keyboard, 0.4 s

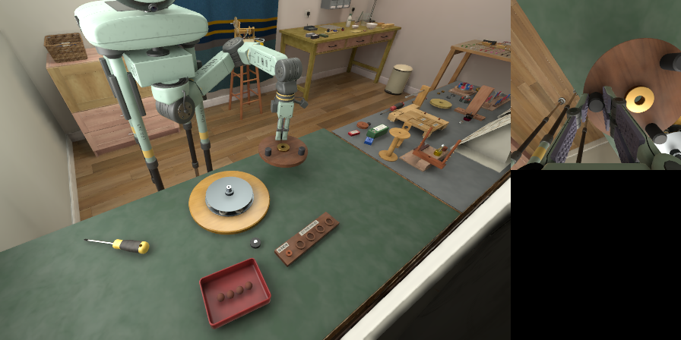R 111 503 779, 0 100 1, 7 1 -100, 22. Base. Camera 619, 1 67 74, 100 -2 0

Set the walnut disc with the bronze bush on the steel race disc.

> a55 r9 s51 x22
